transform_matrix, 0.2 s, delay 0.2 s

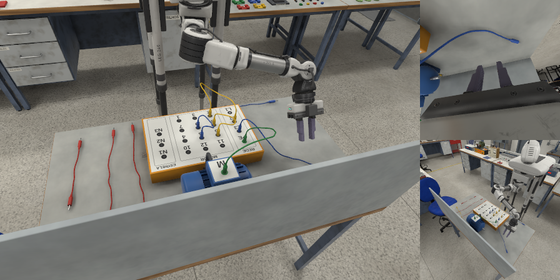R 812 255 126, 60 0 -80, 1 100 1, 30. Base. Camera 1272 -268 746, -63 23 -74, 29 96 5
matrix: -0.798 0.008 0.603 0.812 0.013 1.000 0.004 0.255 -0.603 0.011 -0.798 0.126; gripper: 0.030
base: 0.000 0.000 0.000

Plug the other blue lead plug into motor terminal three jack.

matrix: -0.592 -0.385 0.708 0.850 -0.236 0.923 0.305 0.298 -0.770 0.013 -0.637 0.097
